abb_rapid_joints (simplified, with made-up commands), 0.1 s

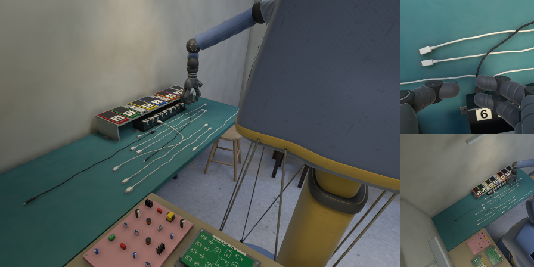R joints 91 60 -119 95 -61 -1 50, 703 -514 71, -1 3 -100, 28 96 3, 23, tips 0 -23 159, 15 22 160, -15 22 160. Torso joints 845. Base. Camera -7 686 629, 40 -77 -49, -87 -49 5
MoveAbsJ [90.7,60.4,-118.9,95.3,-61.2,-0.7,50.3], v10, fine, tool0;
g_MoveTo 22.7;
Set_thumb [0.0,-23.2,158.6];
Set_index [15.2,21.9,159.7];
Set_middle [-15.2,22.0,160.3];
Set_torso [845.3];
Set_base [0.0,0.0,0.0];

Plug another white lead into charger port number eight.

MoveAbsJ [91.1,62.9,-118.4,96.5,-63.4,-2.1,62.9], v200, fine, tool0;
g_MoveTo 22.3;
Set_thumb [0.0,-22.9,158.7];
Set_index [15.2,21.5,159.5];
Set_middle [-15.2,21.7,160.7];
Set_torso [847.5];
